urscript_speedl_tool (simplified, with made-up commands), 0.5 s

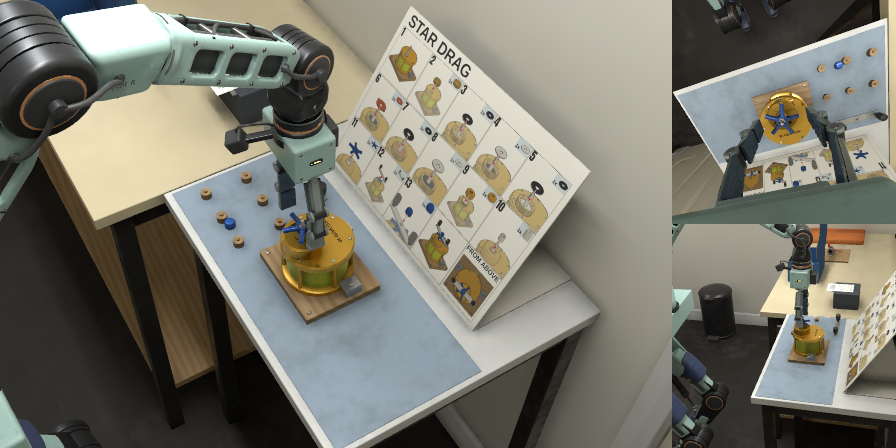R -39 929 806, 0 100 -1, -48 0 88, 76. Base. Camera 1857, 1 76 65, 100 -1 0

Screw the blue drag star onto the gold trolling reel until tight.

speedl(in_tool([0.000, 0.000, 0.000, 0.00, 0.00, -0.16]), a=5)
rq_move(174)
set_base([0.000, 0.000, 0.000])
